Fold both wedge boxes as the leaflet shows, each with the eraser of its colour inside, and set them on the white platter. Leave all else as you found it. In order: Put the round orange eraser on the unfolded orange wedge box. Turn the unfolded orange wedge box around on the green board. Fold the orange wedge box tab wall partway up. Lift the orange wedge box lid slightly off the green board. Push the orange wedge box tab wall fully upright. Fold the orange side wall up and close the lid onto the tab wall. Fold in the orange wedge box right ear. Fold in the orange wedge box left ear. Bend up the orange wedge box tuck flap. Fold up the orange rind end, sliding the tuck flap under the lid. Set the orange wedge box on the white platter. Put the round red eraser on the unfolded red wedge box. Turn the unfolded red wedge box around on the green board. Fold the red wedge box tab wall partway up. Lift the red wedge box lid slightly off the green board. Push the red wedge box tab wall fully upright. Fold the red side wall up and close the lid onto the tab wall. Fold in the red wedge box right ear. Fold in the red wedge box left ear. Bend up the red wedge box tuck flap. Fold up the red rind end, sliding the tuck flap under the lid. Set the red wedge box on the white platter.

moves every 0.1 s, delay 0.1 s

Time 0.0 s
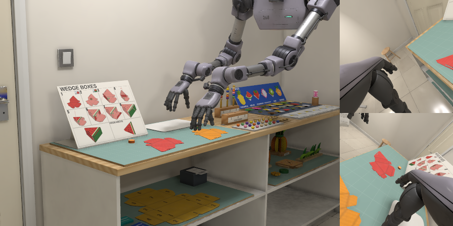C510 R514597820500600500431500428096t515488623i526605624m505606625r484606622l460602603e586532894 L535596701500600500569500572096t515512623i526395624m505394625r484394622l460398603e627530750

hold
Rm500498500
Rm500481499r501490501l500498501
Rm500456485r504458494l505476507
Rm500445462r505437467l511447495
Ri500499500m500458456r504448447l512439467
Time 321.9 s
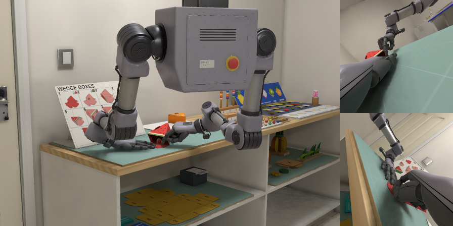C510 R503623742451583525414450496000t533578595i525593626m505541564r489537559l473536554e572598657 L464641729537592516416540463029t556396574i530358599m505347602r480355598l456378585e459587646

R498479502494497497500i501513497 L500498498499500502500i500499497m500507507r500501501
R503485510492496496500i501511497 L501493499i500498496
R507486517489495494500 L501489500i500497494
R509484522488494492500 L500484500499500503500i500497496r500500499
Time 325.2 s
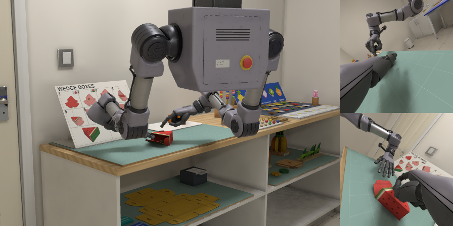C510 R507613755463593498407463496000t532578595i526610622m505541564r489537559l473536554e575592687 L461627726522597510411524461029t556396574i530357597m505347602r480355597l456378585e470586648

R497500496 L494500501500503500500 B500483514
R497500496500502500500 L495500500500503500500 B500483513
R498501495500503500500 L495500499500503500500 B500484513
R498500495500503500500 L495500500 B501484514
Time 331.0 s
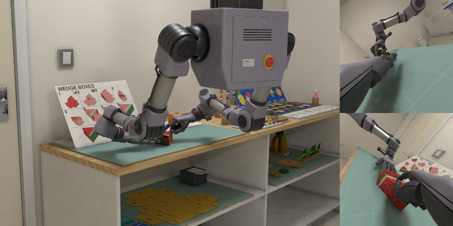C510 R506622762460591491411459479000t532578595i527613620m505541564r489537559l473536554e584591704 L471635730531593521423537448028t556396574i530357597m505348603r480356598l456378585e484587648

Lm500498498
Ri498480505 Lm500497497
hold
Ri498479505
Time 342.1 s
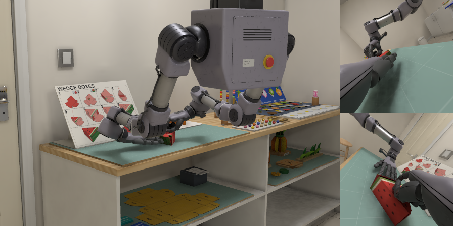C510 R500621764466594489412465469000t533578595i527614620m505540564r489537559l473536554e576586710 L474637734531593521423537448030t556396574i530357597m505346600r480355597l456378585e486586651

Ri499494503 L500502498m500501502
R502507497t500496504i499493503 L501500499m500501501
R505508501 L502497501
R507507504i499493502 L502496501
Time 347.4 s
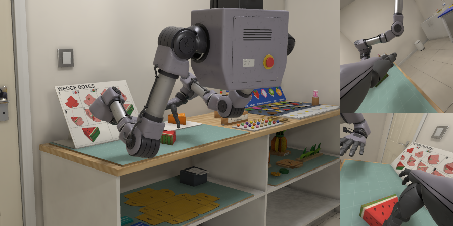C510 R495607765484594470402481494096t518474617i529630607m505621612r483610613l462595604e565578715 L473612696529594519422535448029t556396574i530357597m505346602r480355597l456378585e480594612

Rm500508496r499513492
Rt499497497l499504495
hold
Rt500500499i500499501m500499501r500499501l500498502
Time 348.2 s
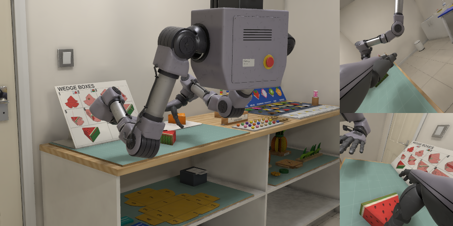C510 R495610765484594470402481494096t515467610i528627610m505626612r482627608l457618590e565579715 L472612696529594519422535448029t556396574i530357597m505346602r480355597l456378585e480594612

R501514501t500512507i499489508m500489508r501489508l502491508
R501512501t500511505i499491506m500489507r501489507l501495504
R501511501501499500500i499493504m500494503r501494504l501495503
R500510500i499494503m500496502r500495503l501496503
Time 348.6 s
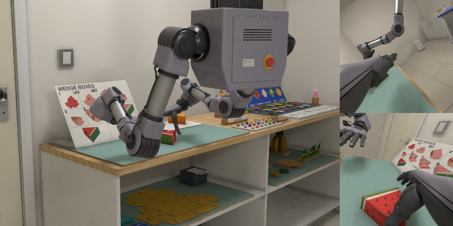C510 R495616766484594470402481494096t515480619i527614620m505613622r483613618l459609599e566579715 L472612696529594519422535448029t556396574i530357597m505346602r480355597l456378585e480594612

R500510500500500500500t500502501r500498501
R500510500t499492497
R500507500t500492496i500501500
Rt500498498i500500501
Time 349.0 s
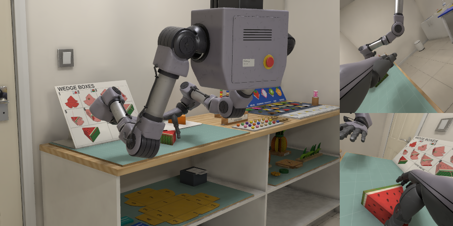C510 R495620766484594470402481493096t515479620i526609622m505610623r483610619l460605601e566579715 L473612696529594519422535448029t556396574i530357597m505346602r480355597l456378585e480594612

Rt500506502
R500500500t500501500i500496501m500498501r500497502l501498501
Rt500502501i500496502m500500501r500499500l501497502
Rt500504502i499494502m500497502r500496502l501495503
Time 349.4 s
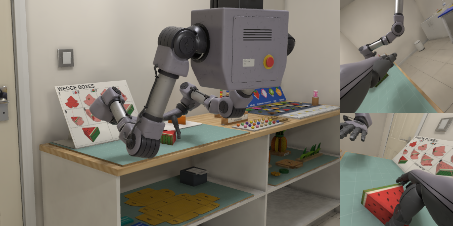C510 R495621766484594470402481493096t515480619i526607623m505609624r484609621l460604602e566579715 L473612696529594519422535448029t556396574i530357597m505346602r480355597l456378585e480594612

Rt500508504i499493502m500494502r501494501l501494504
Rt500510504i499490501m500491501r501491501l502492504
Rt500511504i499491501m500489501r501490500l502492504
Rt500499500i500500501m500489500r501490500l501496502
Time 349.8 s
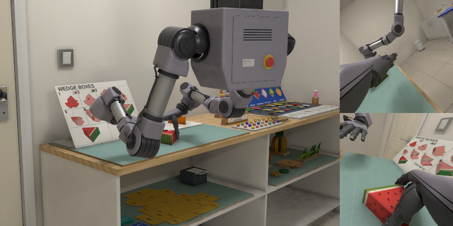C510 R495621766484594470402481493096t515488623i525598625m505602625r484600621l462595607e566579715 L473612696529594519422535448029t556396574i530357597m505346602r480355597l456378585e480594612

Rt500501500i500499500m500499500r500495500
Rt500507502i500495501
Rt500514503i499492500
Ri500494501m500498501
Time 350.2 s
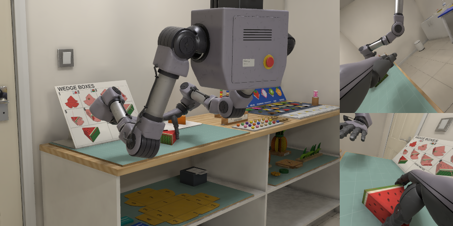C510 R495620766484594470402481493096t515488623i525598626m505602625r485594621l462594607e566579715 L473612696529594519422535448029t556396574i530357597m505346602r480355597l456378585e480594612

Rt500513504i499490501m500492501r500499500l500499500
Rt500510503i499489501m500490501r500496500l501496501
hold
hold
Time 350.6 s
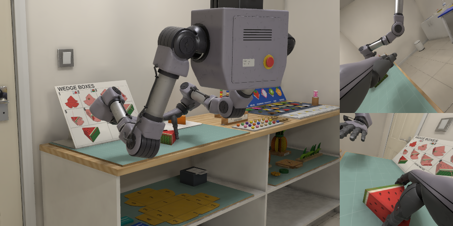C510 R495620766484594470402481493096t514488623i525598625m505603625r485592621l463591608e566579715 L473612697529594519422535448029t556396574i530357597m505346602r480355597l456378585e480594612

R500494500 L502499494
R500487500 L505499487
R500483499 L508500480
R500482498t502514503i499490501m500491500 L509500477
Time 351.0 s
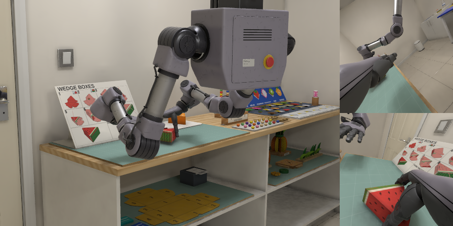C510 R495617766484594470402481493096t514489623i525598625m505603625r485591621l463590608e566579715 L474611693529594519422535448029t556396574i530357597m505346602r480355597l456378585e480594609

R501480497 L508500480500499500500
R501477494 L506500484
R503471488 L503500491
R505463483
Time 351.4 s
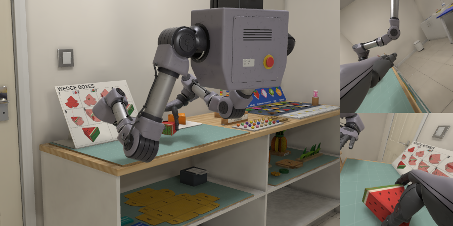C510 R496608764484594470402481493093t516491624i525596625m505602625r485591621l463590608e566579714 L477611685528594520423534447029t556396574i530357597m505346602r480355597l456378585e480592597

R505459481t500511503
R505460481
R505466483
R503476487
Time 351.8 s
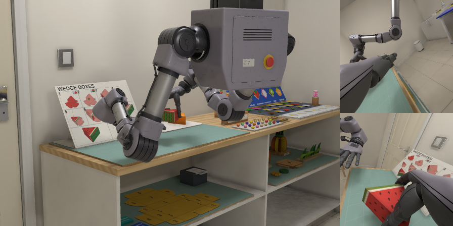C510 R498591756484594471402481493096t515488623i525597625m505602625r485591621l463590608e564581709 L477611685528594520423534447029t556396574i530357597m505346602r480355597l456378585e479592596

R502488494
hold
hold
hold
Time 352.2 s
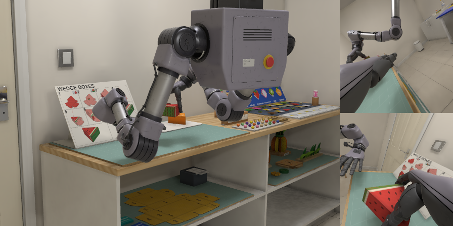C510 R499587754484594470402481493096t515488623i525597625m505602625r485591621l463590608e563581708 L477611685528594520423534447029t556396574i530357597m505346602r480355597l456378585e479592596

hold
B504497501
B510491503
B518485505
B525478507
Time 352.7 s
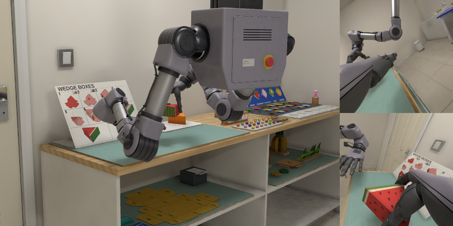C510 R499587756484594470402481493096t515488623i525597625m505602625r485591621l463590608e563581710 L477611687528594520423534446029t556396574i530357597m505346602r480355597l456378585e480592598

B532473509
Rt500513503 B538468511
B543464513
B547460514
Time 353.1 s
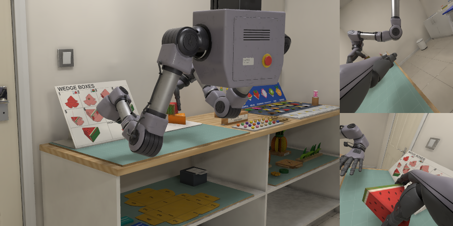C510 R497587773485594469402481490095t515490624i525597625m505602625r485591621l463590608e563581727 L478611703528594520424534444029t556396574i530357597m505346602r480355597l456378585e483592612

B550458515
B553455516
B554455516
B556454516
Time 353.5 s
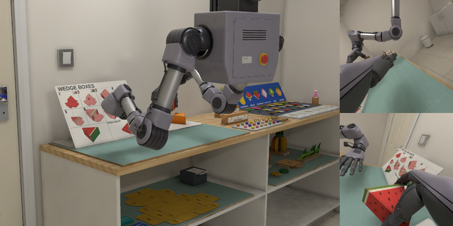C510 R494587798486594469403481485094t515491624i525597625m505602625r485591621l463590608e562581754 L478611728527594522427535441029t556396574i530357597m505346602r480355597l456378585e487592636

B555454516
Rt500510502i500490501 B553456515
B549459514
B544463513
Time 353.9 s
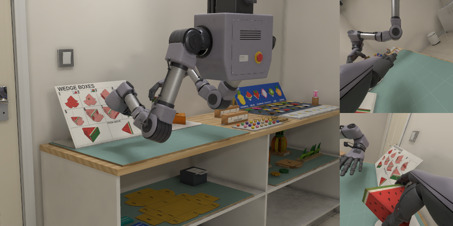C510 R490587825488594468404481481093t515491624i525596625m505602625r485591621l463590608e559581784 L477611754526594523430535438029t556396574i530357597m505346602r480355597l456378585e490592663

B540466512
B534471510
B528476508
B522482506
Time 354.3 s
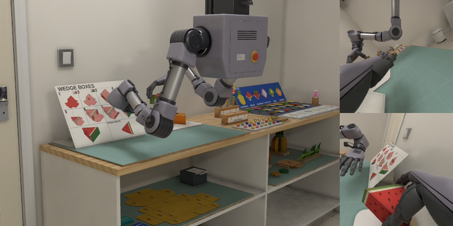C510 R486587843489594468404481478093t515490623i525596625m505601625r485591621l463590608e556581806 L475611772525594524432535436029t556396574i530357597m505346602r480355597l456378585e491592682

B514488504
B506494502
hold
hold
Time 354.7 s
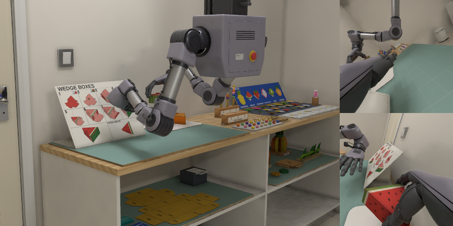C510 R485587849489594468405481477093t515490623i525596625m505601625r485591621l463590608e555581815 L474611778525594524432534435029t556396574i530357597m505346602r480355597l456378585e491592690

hold
hold
hold
hold
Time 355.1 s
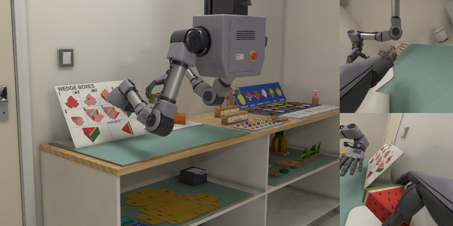C510 R485587849489594468405481477093t515490623i525596625m505601625r485591621l463590608e555581814 L474611777525594524432534435029t556396574i530357597m505346602r480355597l456378585e491592690

R500509500
R500517500
R500523499
R500524499
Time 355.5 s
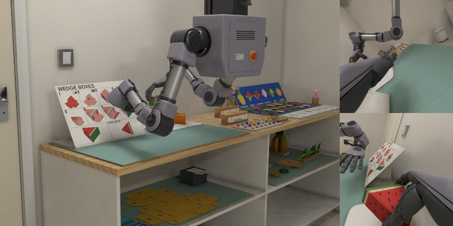C510 R485591848489594467405481477093t515490623i525596625m505601625r485591621l463590608e556582814 L474611777525594524432534435029t556396574i530357597m505346602r480355597l456378585e491592690

R499525499
R500525500
R500526500
R500526500
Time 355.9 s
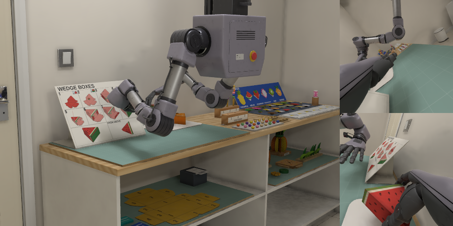C510 R484603848489594467405481477093t515490623i525596625m505601625r485591621l463590608e559585811 L474611777525594524432534435029t556396574i530357597m505346602r480355597l456378585e491592690

R499525499
R499524499
R500521499
R500518500
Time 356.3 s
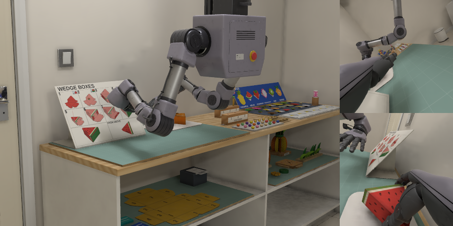C510 R484613848489594467405481477093t515490623i525596625m505601625r485591621l463590608e561586810 L474611777525594524432534435029t556396574i530357597m505346602r480355597l456378585e491592690

R500513500
R500509500
R500507500
R500507500t501507502i500493501m499494501l500499501
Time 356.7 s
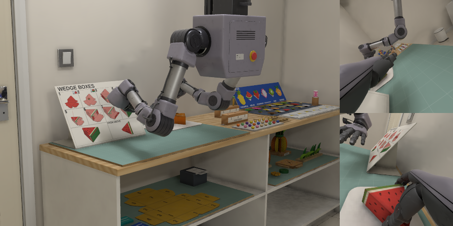C510 R484618848489594468405481477093t515490623i525596625m505601625r485591621l463590608e561586810 L474611777525594524432534435029t556396574i530357597m505346602r480355597l456378585e492592690

R500505500t500502501i500498501m500498501l500500501
Rt500499500i500501500m500501500
Rr500501500l500501500
Rr500502500l499503499
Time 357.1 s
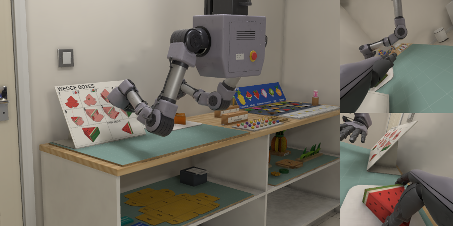C510 R484619848489594468405481477096t515487623i525598625m505603625r485591621l463588609e562586810 L474611777525594524432534435029t556396574i530357597m505346602r480355597l456378585e492592690

Rt500501500i500500501m500501500
Rt500499500i500502500m500502500r500504500l499504499
Rt500497499i500504501m500506499r499508500l499506498
Ri501508498m500505499r499511500l499507497
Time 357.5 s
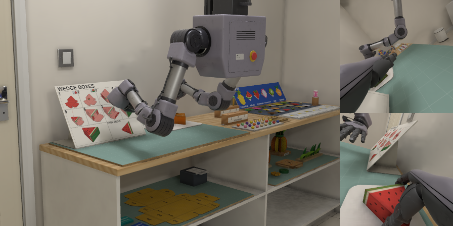C510 R484619848489594468405481477096t515486622i525600625m505605625r485594621l462592608e562587809 L474611777525594524432534435029t556396574i530357597m505346602r480355597l456378585e492592690

Rt500499500i501506499m500502500l498507497
Rt500502501i500503500m500498501r499506500l499506497
Rt500503501l499504498
Rr500502500
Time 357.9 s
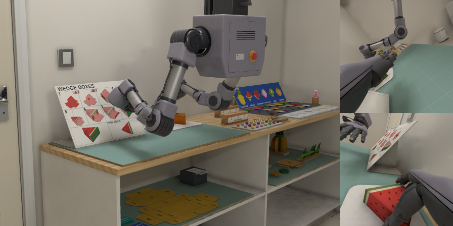C510 R484619848489594468405481477096t515485622i526606624m505607625r484605622l461600604e562587809 L474611777525594524432534435029t556396574i530357597m505346602r480355597l456378585e491592690

hold
Rt500501500
R500499500t500498499i500502499m500503499r500503499l499503498
R500494500t500493497i501506497m500506497r499506497l499506496
R500488500t500490495i501509495m500509495r499509495
R500485500i501508495m500508495r499508495
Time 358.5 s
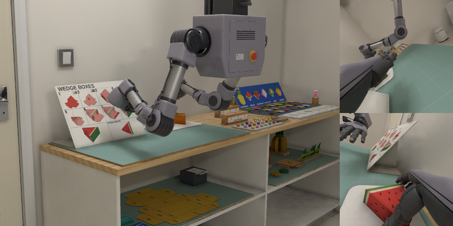C510 R484618848489594468405481477096t515483621i526609622m505610623r483610620l460605601e561586810 L474611777525594524432534435029t556396574i530357597m505346602r480355597l456378585e491592690

R500484500l499504497
R500480500
R500476500
R500471500l499503497
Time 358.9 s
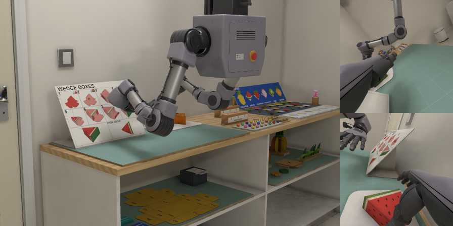C510 R484611848489594468405481477096t515478618i527616618m505617619r483617616l459607600e560586810 L474611777525594524432534435029t556396574i530357597m505346602r480355597l456378585e491592690

R500468500
R499467500
R499467500l499504497
R500467500
